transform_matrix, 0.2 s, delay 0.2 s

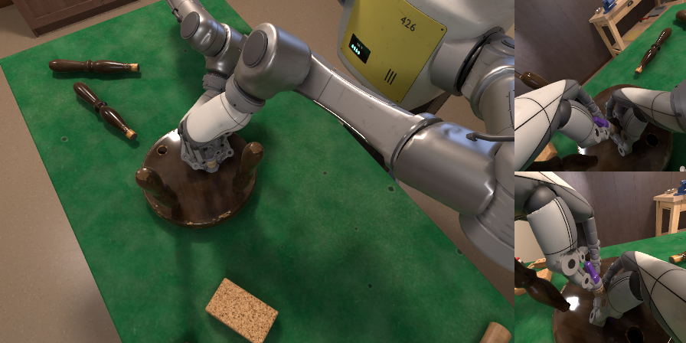R 571 17 40, 13 76 -64, 99 -17 0, 7, tips 17 35 121, 19 68 124, 7 48 68, -11 46 60. L 570 14 94, 0 0 -100, -99 17 0, 3, tips 16 -38 134, 17 -68 136, 7 -47 77, -11 -44 69. Camera 698 327 640, -29 -37 -88, -83 56 4
right matrix: 0.108 0.985 0.134 0.571 0.630 -0.172 0.758 0.017 0.770 0.003 -0.639 0.040; gripper: 0.007; thumb: 0.017 0.035 0.121; index: 0.019 0.068 0.124; middle: 0.007 0.048 0.068; ring: -0.011 0.046 0.060
left matrix: -0.170 -0.985 -0.002 0.570 -0.985 0.170 0.001 0.014 0.000 0.002 -1.000 0.094; gripper: 0.003; thumb: 0.016 -0.038 0.134; index: 0.017 -0.068 0.136; middle: 0.007 -0.047 0.077; ring: -0.011 -0.044 0.069

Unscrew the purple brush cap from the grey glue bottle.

right matrix: 0.111 0.985 0.133 0.572 0.632 -0.173 0.755 0.017 0.767 0.001 -0.642 0.029; gripper: 0.000; thumb: 0.020 0.067 0.107; index: 0.025 0.036 0.103
left matrix: -0.171 -0.985 -0.003 0.571 -0.985 0.171 0.000 0.014 0.000 0.003 -1.000 0.093; gripper: 0.000; thumb: 0.017 -0.050 0.130; index: 0.019 -0.052 0.131; middle: 0.007 -0.047 0.072; ring: -0.011 -0.044 0.064
